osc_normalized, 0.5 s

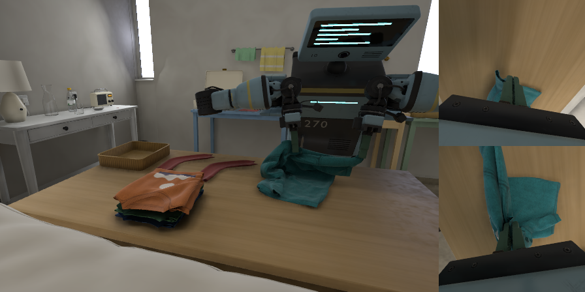R 390 -129 111, 20 15 -97, 98 -2 20, 6. L 401 76 113, 21 -12 -97, 98 -5 21, 2. Base. Camera 1256 -133 354, -92 -29 -27, -30 95 0

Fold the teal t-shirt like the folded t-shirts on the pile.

[-0.103, 0.064, -0.159, -0.078, 0.092, -0.002, 0.91, -0.051, 0.030, -0.052, 0.031, 0.077, 0.036, 0.96, 0.000, 0.000, 0.000]
